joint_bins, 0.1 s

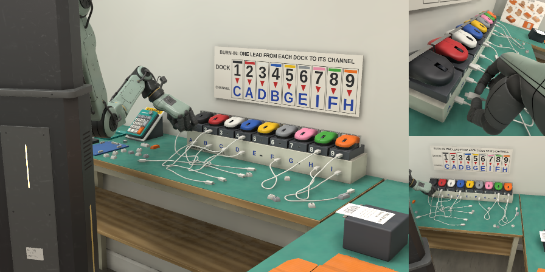R joints 5 17 96 -46 -104 103, 592 -205 84, 30 -20 -93, -45 -89 4, 2, tips 22 41 128, 25 68 131, 9 54 75, -13 52 68. Torso joints 635. Base. Camera -1298 -672 552, 95 20 -24, 21 -98 0

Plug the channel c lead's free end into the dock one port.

128 130 125 127 124 134 0 128 126 130 128 130 129 128 128 128 127 128 127 128 128 128 128
